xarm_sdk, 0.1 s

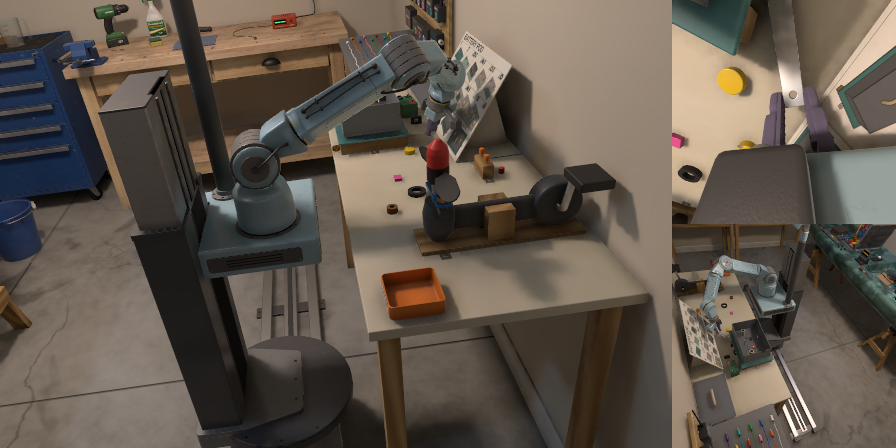R 552 346 875, -22 27 -94, 77 63 0, 18. Base. Camera 214 -1201 1539, 1 85 -52, 99 -8 -11
arm.set_servo_cartesian([552.0, 346.3, 874.7, -180.0, -20.7, 129.2])
arm.set_gripper_position(218)
base.move(0.0, 0.0, 0.0)

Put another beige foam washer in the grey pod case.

arm.set_servo_cartesian([538.8, 369.6, 861.6, -180.0, -25.0, 130.6])
arm.set_gripper_position(0)
base.move(0.0, 0.1, 0.0)
